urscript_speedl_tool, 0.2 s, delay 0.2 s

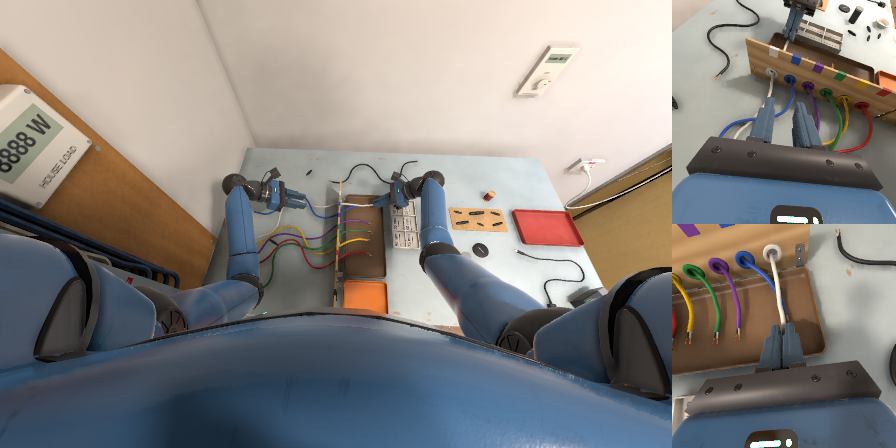R 166 760 495, -73 68 4, 6 0 100, 7. L -123 674 449, 81 56 13, 16 0 -99, 28. Base. Camera 798, 0 88 47, 100 0 0

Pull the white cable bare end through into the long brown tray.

speedl(in_tool([0.019, 0.000, 0.040, 0.00, 0.00, 0.00]), a=5) # right
rq_move(205) # right
speedl(in_tool([0.000, 0.002, -0.001, 0.00, 0.00, 0.00]), a=5) # left
rq_move(180) # left
set_base([0.000, 0.000, 0.00])
